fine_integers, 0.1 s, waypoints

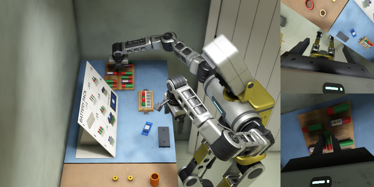R 340 -707 37, -12 -33 -94, -94 34 0, 27. L 341 23 335, 0 0 -100, 0 -100 0, 110. Base. Camera 831 918 1484, -26 -67 -70, -93 36 0
34028,-70699,3691,16255,-23256,2956,2702,34105,2282,33455,31408,31,-3,11000,0,0,0

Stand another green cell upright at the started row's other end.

34028,-70699,2891,16217,-23300,2960,2702,34076,2293,33463,31407,31,0,11000,-2,3,0
